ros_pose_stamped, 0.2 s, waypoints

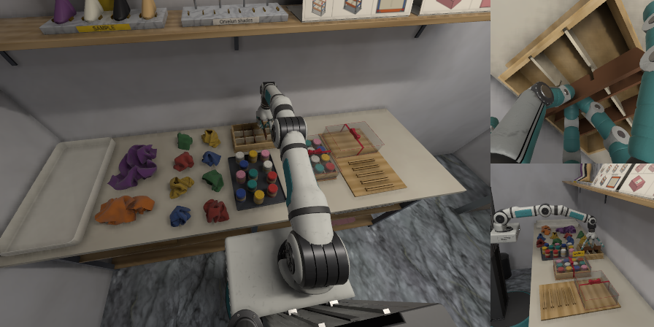R 821 -69 98, 6 0 -100, 0 100 0, 3, tips 0 -9 147, 101 -33 138, 6 8 147, -7 7 147, -102 -33 138. Base. Camera 17 175 854, 58 -9 -81, -16 -99 0
pose: {position: {x: 0.8209, y: -0.0686, z: 0.0976}, orientation: {x: 0.000, y: 1.000, z: -0.001, w: 0.030}}
gripper: {position: 0.0034}
thumb: {thumb_x: 0.0000, thumb_y: -0.0092, thumb_z: 0.1466}
index: {index_x: 0.1014, index_y: -0.0328, index_z: 0.1381}
middle: {middle_x: 0.0064, middle_y: 0.0077, middle_z: 0.1474}
ring: {ring_x: -0.0065, ring_y: 0.0074, ring_z: 0.1473}
little: {little_x: -0.1015, little_y: -0.0329, little_z: 0.1384}
base: {forward: 0.0000, left: 0.0000, turn_left: 0.000}

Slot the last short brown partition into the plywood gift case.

pose: {position: {x: 0.8196, y: -0.0667, z: 0.0913}, orientation: {x: -0.006, y: 0.999, z: -0.003, w: 0.045}}
gripper: {position: 0.0000}
thumb: {thumb_x: 0.0000, thumb_y: -0.0059, thumb_z: 0.1449}
index: {index_x: 0.1015, index_y: -0.0328, index_z: 0.1380}
middle: {middle_x: 0.0026, middle_y: 0.0039, middle_z: 0.1447}
ring: {ring_x: -0.0032, ring_y: 0.0028, ring_z: 0.1446}
little: {little_x: -0.1009, little_y: -0.0327, little_z: 0.1381}
base: {forward: -0.0001, left: -0.0001, turn_left: 0.000}
